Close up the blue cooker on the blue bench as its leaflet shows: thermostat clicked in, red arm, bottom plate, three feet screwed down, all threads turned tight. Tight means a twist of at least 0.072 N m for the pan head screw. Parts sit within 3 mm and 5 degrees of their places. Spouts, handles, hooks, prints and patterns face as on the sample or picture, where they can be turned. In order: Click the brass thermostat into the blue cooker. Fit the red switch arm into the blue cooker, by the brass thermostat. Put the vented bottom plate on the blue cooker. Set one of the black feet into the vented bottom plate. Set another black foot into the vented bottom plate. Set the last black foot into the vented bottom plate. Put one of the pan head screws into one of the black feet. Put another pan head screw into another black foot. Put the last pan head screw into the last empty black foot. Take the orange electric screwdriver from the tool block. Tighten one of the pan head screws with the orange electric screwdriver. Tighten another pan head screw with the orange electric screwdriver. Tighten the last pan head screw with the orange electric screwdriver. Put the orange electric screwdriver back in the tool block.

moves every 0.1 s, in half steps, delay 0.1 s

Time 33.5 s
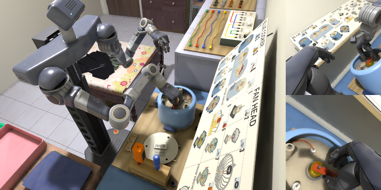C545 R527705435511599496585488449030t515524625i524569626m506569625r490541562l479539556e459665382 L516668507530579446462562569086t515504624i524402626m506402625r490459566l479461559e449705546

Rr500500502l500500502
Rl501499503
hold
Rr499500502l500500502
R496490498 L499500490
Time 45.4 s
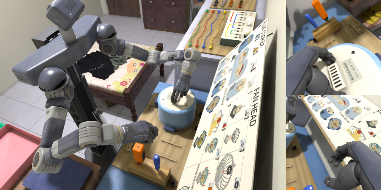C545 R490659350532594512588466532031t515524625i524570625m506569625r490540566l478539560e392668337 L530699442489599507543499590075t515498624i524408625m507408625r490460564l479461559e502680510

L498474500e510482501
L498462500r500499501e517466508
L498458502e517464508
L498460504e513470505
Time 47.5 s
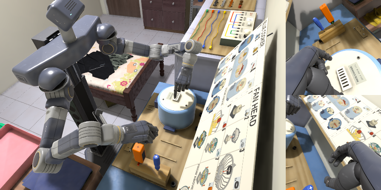C545 R490659350532594512588465532031t515524625i524570625m506569625r490540566l478539560e392668337 L534687443489599505533499594058t515503625i515404626m506456575r490460566l479461559e506672514

L578512538500434500500t500491500i500510500
L582526538500430498500t500490500i500511500e487512533
L582542532500434498500t500490500i500509500e486516525
L579556524500442500500i500504500e489518511
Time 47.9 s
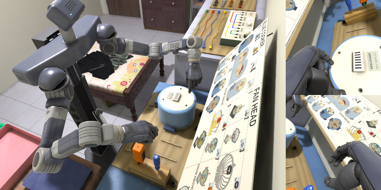C545 R490658351532594512588466532031t515524625i524570625m506569625r490540566l478539560e392668337 L551691450487599500484498599038t515490625i515418626m506456575r490460566l479461559e503674521

L572568513500452502500t500498500i500503500
L566576501498460504500t500498500
L555584486495468511500t500499499i500505499
L540590476491474515500t501489498i501513498m500500497r500500498l500499499
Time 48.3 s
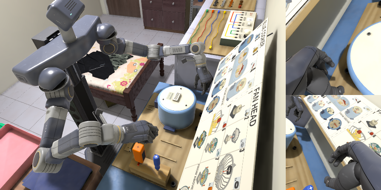C545 R490659351532594512588466532031t515524625i524570625m506569625r490540566l478539560e392668337 L567706452484599494451498587031t515485625i515422626m506456574r490460566l479461559e502678517

L521590468486480518500t500499500i500499500m500500499r500500501l500500501
L500586462480484520500m500500501r500500501l500500501
L490570465482488520500
L487548475485490514500t500502500
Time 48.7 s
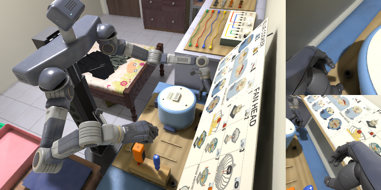C545 R491659350532594512588466532031t515524625i524570625m506569625r490540566l478539560e392668337 L570725444471594480440499580028t515483625i515423625m506456574r490460566l479461560e501682509

L490524485491494507500
L493510495
hold
hold
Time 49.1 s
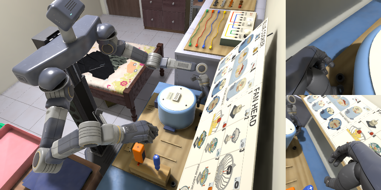C545 R490658351532594512588466532031t515524625i524570625m506569625r490540566l478539560e392668337 L569730441467591473437500577030t515484624i515422625m506456574r490460566l479461560e500684507

L498498502
L498506500t500494500i500505500
L496518496
L493528493i500505500
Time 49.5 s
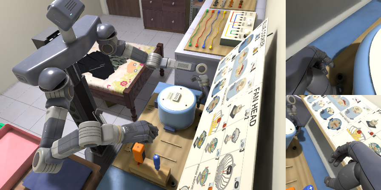C545 R490659351532594512588466532031t515524625i524570625m506569625r490540566l478539560e392668337 L569732441467591474437500577024t515480624i515426625m506456574r490460566l479461560e500685507

L493534491t500496500i500505500
L495532494t500496500i500505500
L496524498t500496500i500505500
L498514500t500496500i500505500
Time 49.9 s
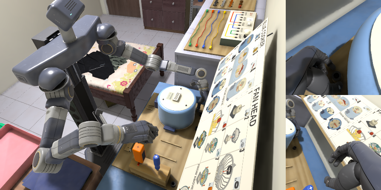C545 R490659350532594512588466532031t515524625i524570625m506569625r490540566l478539560e392668337 L568740439467591474437500577016t515475625i515432626m506456574r490460566l479461560e499686504

Lt500495500i500505500
Lt500495500i500505500
Lt500495500i500505500
L496500502t500497499i500504499
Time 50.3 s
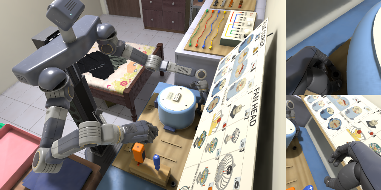C545 R490658350532594512588466532031t515524625i524570625m506569625r490540566l478539560e392668337 L568740439467591473437500577011t515472625i515435626m506456574r490460566l479461560e499685504

Lt500493497i501508497m500500498r500500498l500500498
Lt501488496i502512496m500500497r500500497l501500497
Li502511497m500500497r500500497
Lm500500497r500500497l501499497
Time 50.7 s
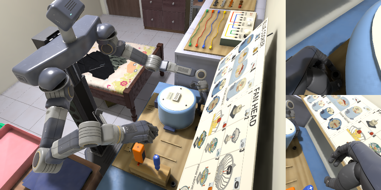C545 R490659350532594512588466532031t515524625i524570625m506569625r490540566l478539560e392668337 L568740439467591474437500577010t515471624i516437625m506456571r490460563l479461557e499686504

L498488502m500500497r500500497
L500472502500498498500m500500497r500500497l500500498e503494514
L503448510500492496500m500500497r500500497l500500498
L504426524497486492500
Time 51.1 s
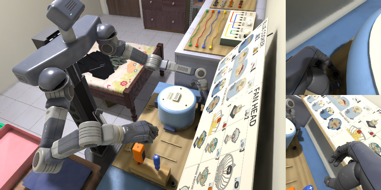C545 R491659350532594512588466532031t515524625i524570625m506569625r490540566l478539560e392668337 L569734440470591473435501576010t515471624i516437625m506456568r490460560l479460554e499686508

L505412534499480490500m500500497r500499497l500499498
L504406538501478490500
L498404538501478492500m500500497l500499498
L490404537501480494500m500500497r500499499e494492543
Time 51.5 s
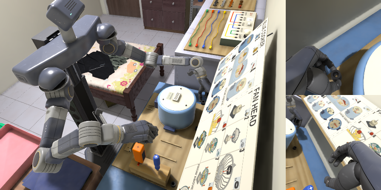C545 R490658351532594512588466532031t515524625i524570625m506569625r490540566l478539560e392668337 L570712448482593469422506563010t515471624i516437625m506456564r490459557l478459552e496688519

L476410537502484498500e496488543
L457416536502490500500
L439430532500494504500t502489498m500499500r499499499l500499499
L422448526499498506500
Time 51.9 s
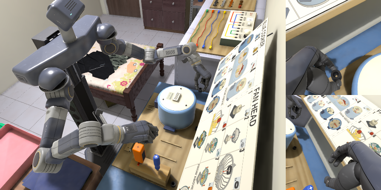C545 R490659351532594512588466532031t515524625i524570625m506569625r490540566l478539560e392668337 L562697455485594468418506557010t515471624i516437625m506456563r490458557l478459551e493687527

L412468521497502510500
L407484519495502513500
L419496516497502510500e466524520
L443502512497502508500
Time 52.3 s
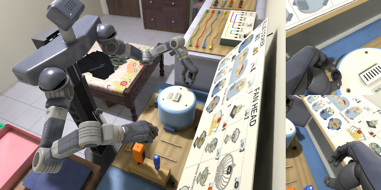C545 R490658351532594512588466532031t515524625i524570625m506569625r490540566l478539560e392668337 L543692459479592466418502557010t515471624i516437625m506455563r490458556l478458551e486693532

L467504507497502508500
L484502504498502504500
hold
hold
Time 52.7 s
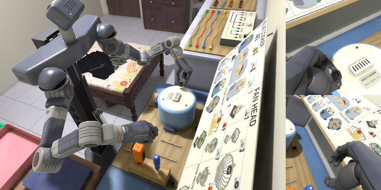C545 R491659350532594512588466532031t515524625i524570625m506569625r490540566l478539560e392668337 L539693460476591465418500557010t515471624i516437625m506455563r490458556l478458551e483695533

hold
L498510500500502502500
L498522500
L498524500
L498522502
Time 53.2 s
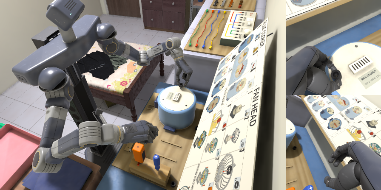C545 R490659351532594512588466532031t515524625i524570625m506569625r490540566l478539560e392668337 L539696460475590465419500558010t515471624i516437625m506455563r490458556l478458551e482696533

L498518502
L498514502
hold
L498502500
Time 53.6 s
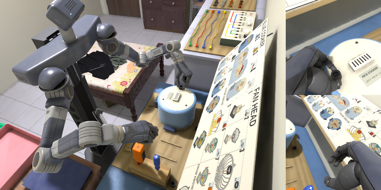C545 R490658351532594512588466532031t515524625i524570625m506569625r490540566l478539560e392668337 L539699460475590466419499558010t515471624i516437625m506455563r490458556l478458551e480698532

hold
hold
hold
Rt500496501i499505502m500496498
Rt500485502i497517503m499483486
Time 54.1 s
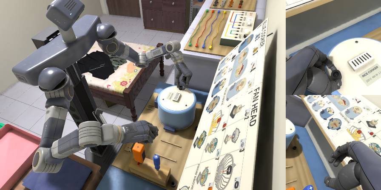C545 R490659351532594512588466532032t515523625i524571626m506568625r490540566l478539560e392668337 L539699460475590466419499558010t515471624i516437625m506455563r490458556l478458551e480698532

Rt500473500i496528500m499477470 Lt503489497r500499500
Rt500470498i495528497m500481460
Rt501479496i494518496m501492467
Rm501497484
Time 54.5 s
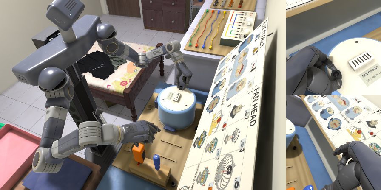C545 R490659351532594512588466532067t515492624i518604625m506544582r490540566l478539560e392668337 L539699460475590466419500558010t517471624i516436625m506455563r490457556l478458550e480698532

Rt500496499m500499494
Ri499500500m500500496
Rm500501497
R498500500t500509501i499496501 Lt500492498i500508498
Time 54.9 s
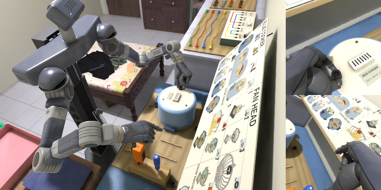C545 R490659351532594512588466532072t515488623i515606624m506543574r490540566l478539560e392668337 L539699460475590466419500558010t517471624i516436625m506455563r490457556l478458550e480698532

R502512496t500512502i500489502 Lt500497499i500503499
R507528491498496502500t500513501i500488501 L498498502t500501500i500499500
R515544486498494504500t500512500i500487500 L500496502t501502500i501498500
R520556482499492506500t500510500i500489500 L500494500t501503500i501497500
